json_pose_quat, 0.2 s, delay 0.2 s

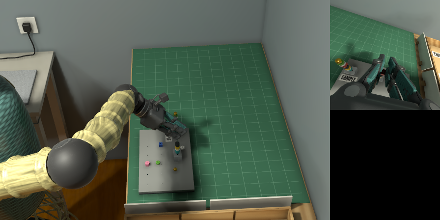R 604 294 150, 67 25 -70, 35 -94 0, 12. Camera 993 -807 1315, -27 69 -67, 94 33 -4
{"arm": {"position": [0.604, 0.294, 0.150], "rotation": [0.069, -0.906, -0.163, -0.384], "gripper": 0.012}}

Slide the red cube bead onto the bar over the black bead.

{"arm": {"position": [0.604, 0.294, 0.127], "gripper": 0.008}}
